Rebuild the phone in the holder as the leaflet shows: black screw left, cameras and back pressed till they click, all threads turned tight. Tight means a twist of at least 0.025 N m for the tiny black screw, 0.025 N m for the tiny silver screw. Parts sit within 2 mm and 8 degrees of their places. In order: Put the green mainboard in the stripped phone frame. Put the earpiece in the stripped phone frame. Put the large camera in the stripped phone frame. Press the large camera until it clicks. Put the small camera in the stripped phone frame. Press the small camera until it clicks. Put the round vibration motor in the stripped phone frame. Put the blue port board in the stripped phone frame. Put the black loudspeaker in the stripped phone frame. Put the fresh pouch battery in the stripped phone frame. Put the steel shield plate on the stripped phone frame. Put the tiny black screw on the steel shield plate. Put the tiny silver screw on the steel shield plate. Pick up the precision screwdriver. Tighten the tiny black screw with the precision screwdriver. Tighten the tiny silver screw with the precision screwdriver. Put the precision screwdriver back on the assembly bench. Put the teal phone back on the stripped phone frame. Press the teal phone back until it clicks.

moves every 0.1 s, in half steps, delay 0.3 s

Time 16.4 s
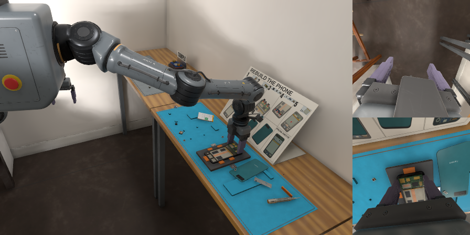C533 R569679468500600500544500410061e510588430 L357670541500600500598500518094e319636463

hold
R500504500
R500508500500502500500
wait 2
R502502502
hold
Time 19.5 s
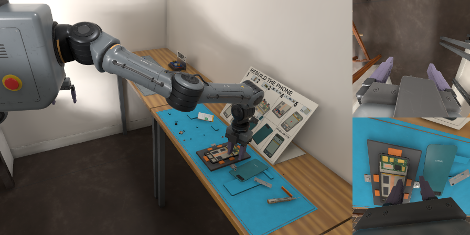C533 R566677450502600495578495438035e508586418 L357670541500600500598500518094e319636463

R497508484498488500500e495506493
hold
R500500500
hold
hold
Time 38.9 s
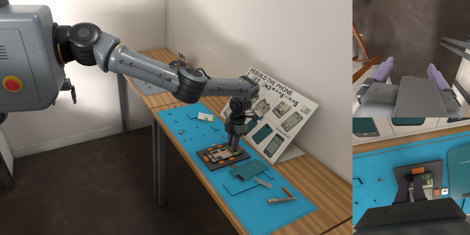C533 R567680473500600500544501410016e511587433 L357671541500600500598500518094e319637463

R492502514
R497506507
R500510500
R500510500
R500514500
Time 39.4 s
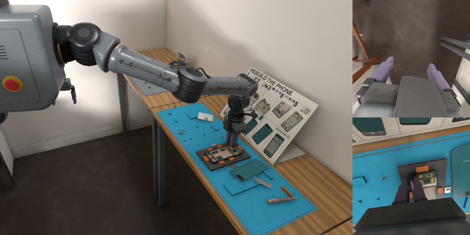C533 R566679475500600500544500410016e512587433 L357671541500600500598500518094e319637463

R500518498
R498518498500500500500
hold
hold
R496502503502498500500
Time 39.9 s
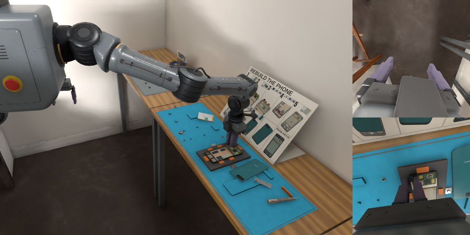C533 R566680475500600500544500410016e512587433 L357671541500600500598500518094e319637463

R494490511502492500500
R483486540502478502500
R476486568500466502500
R473494574500462500500
R475504564500466500500
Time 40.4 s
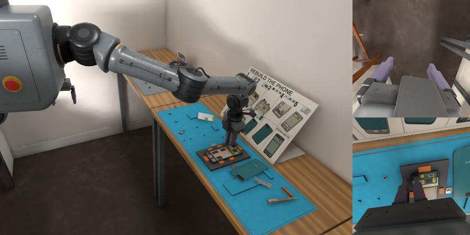C533 R565679477500600500548500413016e512587433 L357671541500600500598500518094e319637463

R484514535500480500500
R495516517500492500500
R499510504
hold
hold
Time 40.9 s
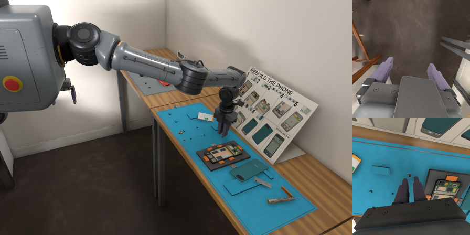C533 R559680492500600500570500429016e513585442 L357671541500600500598500518094e319637463

hold
R500502500
hold
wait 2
R500508500500498500500
R500516500
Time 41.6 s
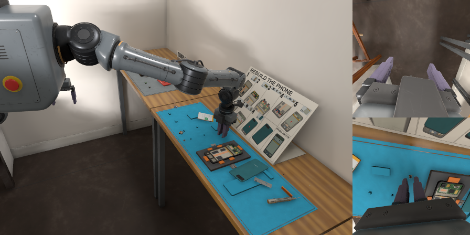C533 R559681493500600500570500429016e513585443 L357671541500600500598500518094e319637463

R498518500
R500514500
R500510500
hold
R500502498
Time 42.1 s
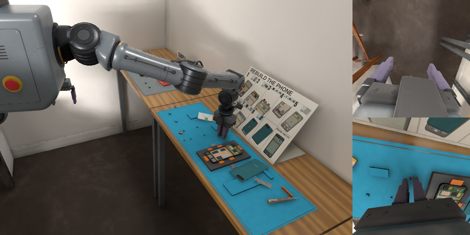C533 R559684493500600500571500430016e513586444 L357671541500600500598500518094e319637463

R500502498500500500497
hold
R500500500
hold
R500500500500500500497
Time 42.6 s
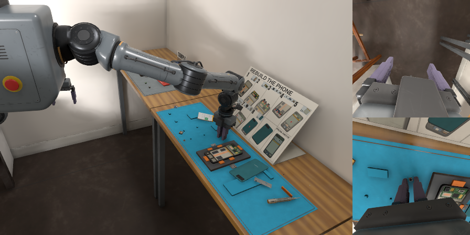C533 R559685493500600500571500430016e513587444 L357671541500600500598500518094e319637463

R500500500
R500500500500500500497
hold
hold
hold
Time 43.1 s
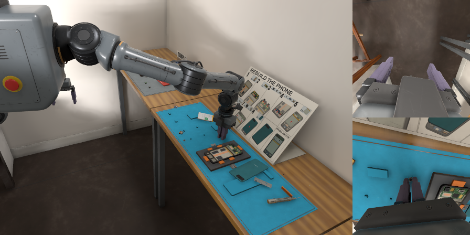C533 R559685493500600500571500430008e513587444 L357671541500600500598500518094e319637463

R500480500
R503464495500494500500
R514466477500468500500
R521476458500438500500e503482471
R527486446500422500500e499494472
R528494442500418500500e495506472
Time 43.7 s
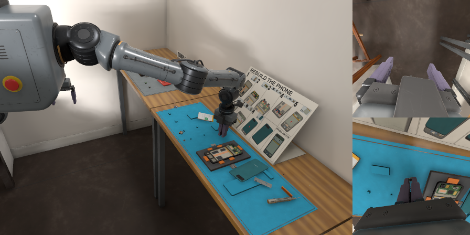C533 R559680492500600500575500434008e513585443 L357671541500600500598500518094e319637463

R528498442500418500500e498498478
R528500444500418500500e499494482
R527502450500426500500e500492490
R523504457500438500500e501490494
R515508473500458500500
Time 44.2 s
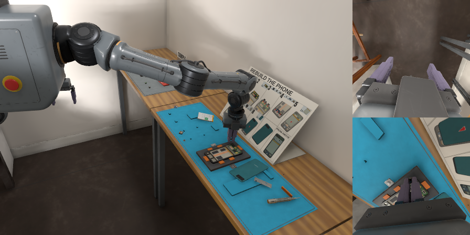C533 R567677477500600500600500502008e513583435 L357671541500600500598500518094e319637463

R508512486500476500500
R503508493
R499504496500498500500
R500502498
R500500500
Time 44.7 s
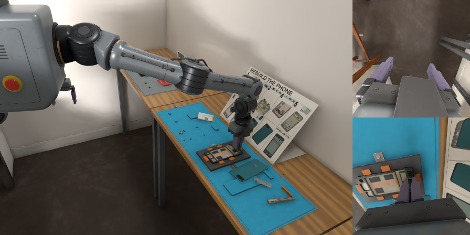C533 R571679469500600500590500544008e513581434 L357671541500600500598500518094e319637463

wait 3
R500502502
R503506504500502500500
hold
hold
R500502500
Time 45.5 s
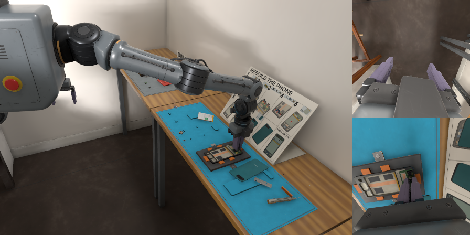C533 R571679468500600500590500544008e513581434 L357671541500600500598500518094e319637463

hold
R498502500
hold
hold
hold
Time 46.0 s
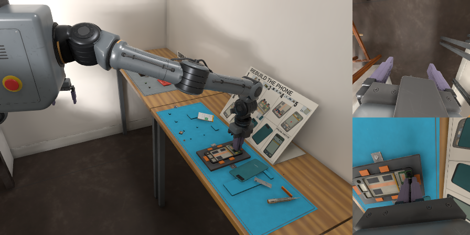C533 R571680469500600500590500543008e513582435 L357671541500600500598500518094e319637463

R500500500500500500505
hold
hold
hold
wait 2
R500498500
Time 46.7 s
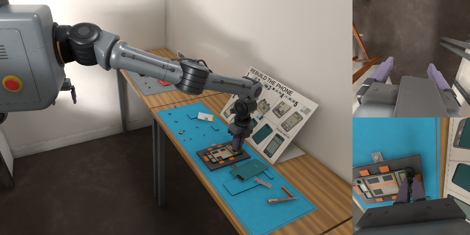C533 R571680469500600500590500543013e513582435 L357671541500600500598500518094e319637463

R500496500
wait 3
R500496500
R500494500
R493496495
R484498493
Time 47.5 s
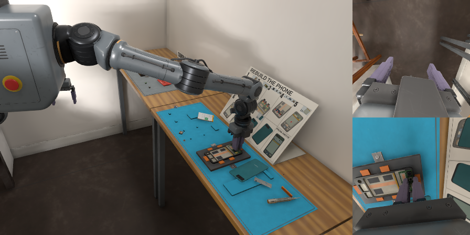C533 R571680469500600500590500543013e513581435 L357671541500600500598500518094e319637463

R489502494
R496506499
R500508500
R500510500
R500512500
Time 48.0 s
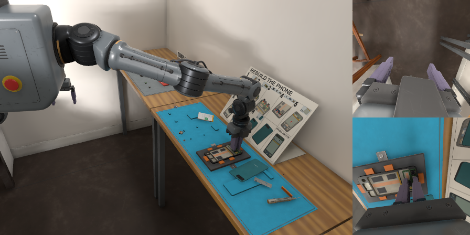C533 R569679467500600500590500543013e513581431 L357671541500600500598500518094e319637463

R500516498
hold
hold
hold
R492498501498504498506
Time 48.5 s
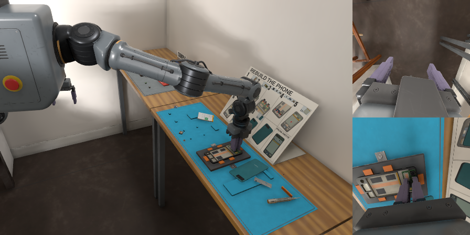C533 R569680468500600501590500543012e513582432 L357671541500600500598500518094e319637463

R480484504498508498500
R450478515500524500500
R421480525500542500500
R404488528500550500500
R396494532500552500500
R396498532500554502500
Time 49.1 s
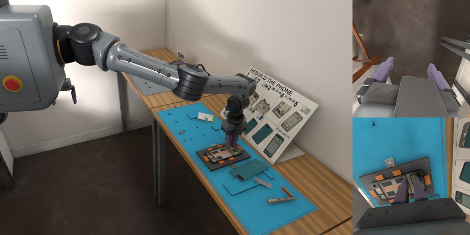C533 R562677470500600500595500530018e511582426 L357671541500600500598500518094e319637463

R396500532500554502500
R396502532500554502500e488518488
R396506532500552502500e495508495
R407508527500548502500e503498504
R425512522500540502500e506494509
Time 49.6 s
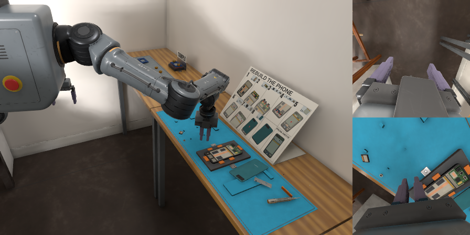C533 R533675479501600500598499480018e505590415 L357671541500600500598500518094e319637463

R454520515500524502500
R481524506500510500500
R494516501500504500500
hold
hold
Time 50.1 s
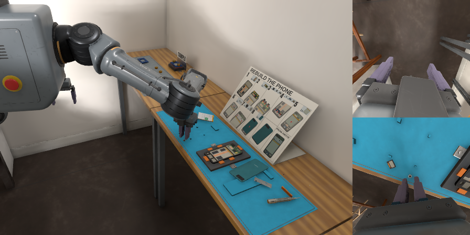C533 R513679485500600500585500448018e505591415 L357671541500600500598500518094e319637463

hold
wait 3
R500508498
R500518498
R500518498
R500514500
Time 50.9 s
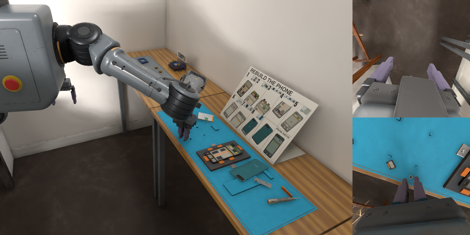C533 R513680485500600500585500447018e504592415 L357671541500600500598500518094e319637463

R500510500
hold
hold
R500500500500500500497
hold
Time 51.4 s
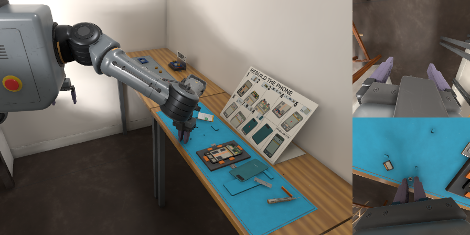C533 R513685484500600500585500447018e504593415 L357671541500600500598500518094e319637463

hold
R500500502500500500497
hold
R500500500500500500497
hold
R500500500500500500497
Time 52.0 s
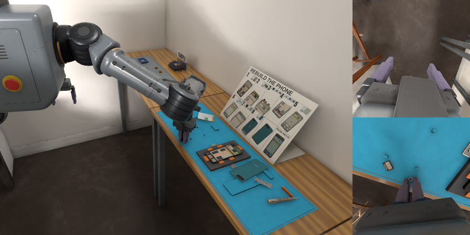C533 R513685484500600500585500447012e504593416 L357671541500600500598500518094e319637463

R500500500
hold
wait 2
R500480500
R505462495
R531464468
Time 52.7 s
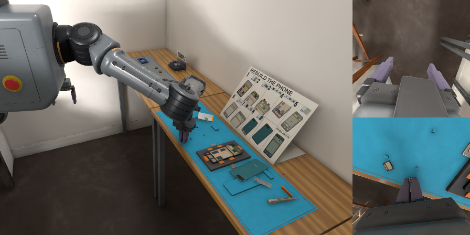C533 R513685484500600500585500447009e504593416 L357671541500600500598500518094e319637463

R558476438
R573486421500502500500e479488451
R576494419500504500500e475500456
R570500426500504500500e478506468
R558502438e484506479
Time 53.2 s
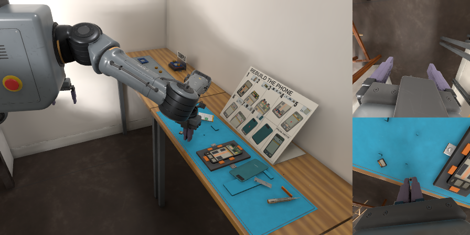C533 R519678477500600500585500447009e503589410 L357671541500600500598500518094e319637463

R539508458e490506490
R522514478e495504497
R509512492
hold
hold
